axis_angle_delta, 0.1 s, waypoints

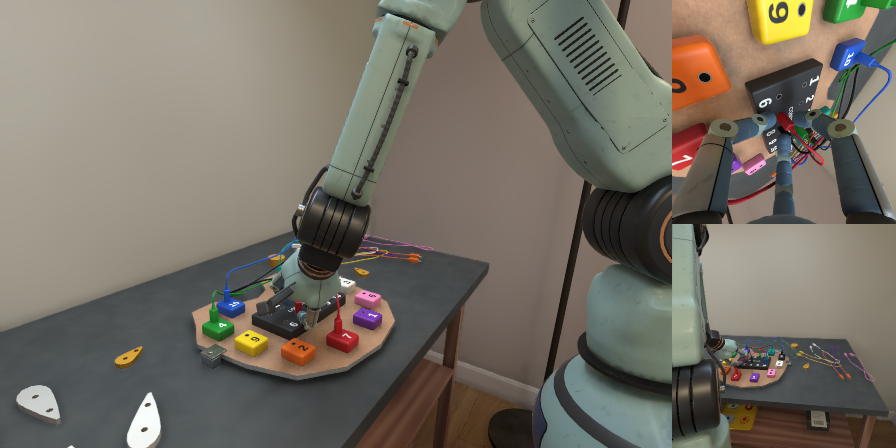R 421 88 824, 52 -39 -76, 61 -46 65, 24, tips 0 -19 146, 18 10 147, -17 10 147. Base. Camera 34 569 1143, 53 -80 -27, -83 -56 3

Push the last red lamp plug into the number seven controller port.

position: -1.7 1.2 3.7; gripper: 2.5; thumb: 0.0 -0.2 0.1; index: -0.1 -0.1 0.0; middle: 0.1 -0.1 0.0
base: 0.0 0.0 0.0
